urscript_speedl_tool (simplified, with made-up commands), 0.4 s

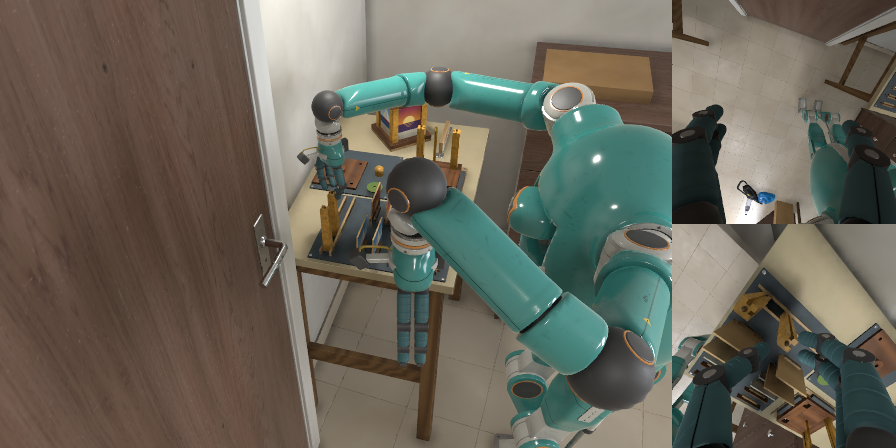R -59 954 1216, 0 100 0, -46 0 89, 31, tips 0 -25 146, 12 24 146, -12 23 146. L 70 694 582, 0 100 1, 7 -1 100, 126, tips 0 75 145, 12 -74 147, -12 -74 147. Base. Camera 1111, -4 66 75, 100 5 0

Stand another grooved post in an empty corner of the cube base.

right: speedl(in_tool([0.002, 0.000, 0.010, 0.00, 0.00, 0.00]), a=5)
right: rq_move(193)
right: set_thumb([0.000, 0.000, 0.000])
right: set_index([0.000, 0.000, 0.000])
right: set_middle([0.000, 0.000, 0.000])
left: speedl(in_tool([0.000, 0.000, 0.000, 0.00, 0.00, 0.00]), a=5)
left: rq_move(0)
left: set_thumb([0.000, 0.000, 0.000])
left: set_index([0.000, 0.000, 0.000])
left: set_middle([0.000, 0.000, 0.000])
set_base([0.000, 0.000, 0.000])
